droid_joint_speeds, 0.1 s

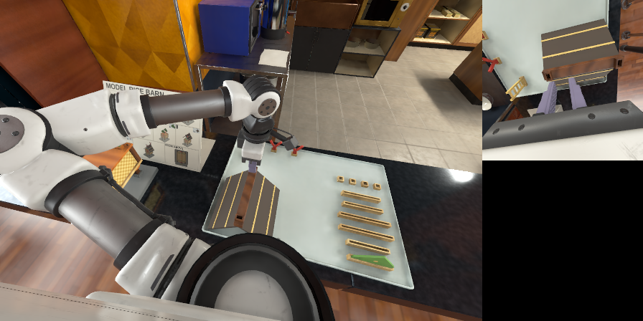R joints -74 107 80 134 72 84 34, 574 20 213, 1 0 -100, -100 10 -1, 24. Torso joints 666. Base. Head 8 52. Camera 244 10 651, 61 9 -79, 14 -99 0

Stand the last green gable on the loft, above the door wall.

[0.64, 0.11, 0.13, 0.20, 0.05, -0.22, -0.79, 0.78, 0.000, 0.000, 0.000, 0.00, 0.00, 0.00]
